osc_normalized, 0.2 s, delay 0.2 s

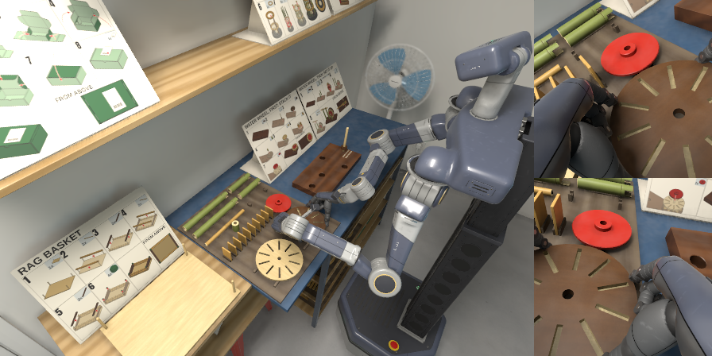R 407 190 27, 12 40 -91, 95 -30 0, 75, tips 14 -15 122, 15 106 123, 6 44 75, -10 40 66, -21 39 59. L 447 320 29, -8 -29 -95, -96 29 0, 72, tips 14 13 122, 15 -105 124, 7 -43 74, -10 -41 66, -21 -39 59. Base. Camera 46 954 990, 46 -58 -67, -79 -61 -2

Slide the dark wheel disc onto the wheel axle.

[0.004, -0.001, 0.028, 0.000, 0.000, 0.000, -0.23, 0.004, 0.006, 0.001, 0.000, 0.000, 0.000, 0.000, 0.000, 0.000, 0.000, 0.000, 0.000, 0.000, 0.000, 0.000, -0.003, -0.001, 0.026, 0.000, 0.000, 0.000, -0.39, 0.000, 0.000, 0.000, 0.000, 0.000, 0.000, 0.000, 0.000, 0.000, 0.000, 0.000, 0.000, 0.000, 0.000, 0.000, 0.000, 0.000, 0.000]
